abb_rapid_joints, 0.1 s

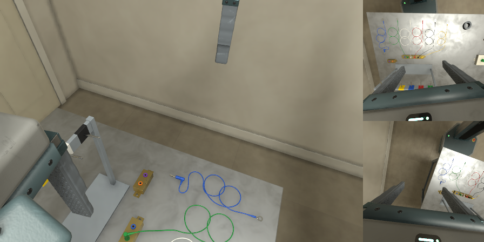R joints -8 125 16 100 125 -89 17, 470 -516 347, 0 0 -100, 0 100 0, 128. L joints 117 10 -92 79 -65 97 -109, 594 -26 336, 0 0 -100, 0 100 0, 128. Torso joints 654. Camera 455 -2 621, 14 -67 -73, -97 -23 2
T_ROB_R: MoveAbsJ [-7.8,124.7,15.6,100.0,124.8,-89.2,17.1], vmax, fine, tool0;
T_ROB_R: g_MoveTo 128.0;
T_ROB_L: MoveAbsJ [116.7,9.8,-91.8,79.4,-64.6,97.3,-109.2], vmax, fine, tool0;
T_ROB_L: g_MoveTo 128.0;
Set_torso [653.6];

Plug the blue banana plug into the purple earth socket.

T_ROB_R: MoveAbsJ [-8.0,124.3,15.2,100.5,124.3,-88.5,17.3], vmax, fine, tool0;
T_ROB_L: MoveAbsJ [116.3,9.9,-92.3,80.0,-64.9,96.6,-108.9], vmax, fine, tool0;
Set_torso [672.8];
